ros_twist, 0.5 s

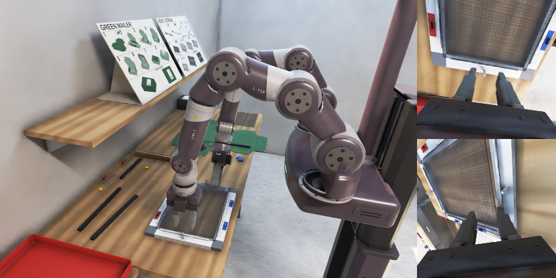R 390 -71 51, -1 58 -82, 0 -82 -58, 40. L 429 195 72, -1 0 -100, -100 -1 1, 40. Base. Camera 220 820 681, 20 -88 -44, -97 -25 4

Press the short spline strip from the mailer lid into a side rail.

right_twist: {linear: {x: 0.001, y: -0.029, z: 0.007}, angular: {x: 0.00, y: 0.00, z: 0.00}}
right_gripper: {position: 0.040}
left_twist: {linear: {x: 0.000, y: 0.000, z: 0.000}, angular: {x: 0.00, y: 0.00, z: 0.00}}
left_gripper: {position: 0.040}
cmd_vel: {linear: {x: 0.000, y: 0.000}, angular: {z: 0.000}}
